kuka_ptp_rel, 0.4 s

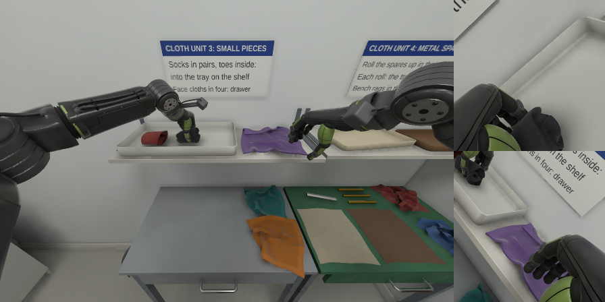R joints 103 64 -66 118 84 -74 33, 464 -203 1255, 24 11 -96, 87 41 27, 51, tips 15 14 124, 21 79 125, 4 80 125, -12 81 121, -28 83 110. L joints 113 29 -102 73 80 -62 45, 658 145 1189, 11 -1 -99, -99 8 -11, 19, tips 16 -27 124, 21 -61 126, 4 -62 125, -12 -56 122, -28 -90 109. Torso joints 471. Base. Head 0 32. Camera 113 -1 1462, 85 0 -53, 0 -100 0

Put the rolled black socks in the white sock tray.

R: PTP_REL {A1 0.07, A2 0.04, A3 0.05, A4 0.13, A5 0.03, A6 -0.07, A7 0.09}
R: GRIP(50.8)
L: PTP_REL {A1 -0.80, A2 -3.96, A3 1.44, A4 -8.79, A5 5.53, A6 -4.54, A7 -7.02}
L: GRIP(18.1)
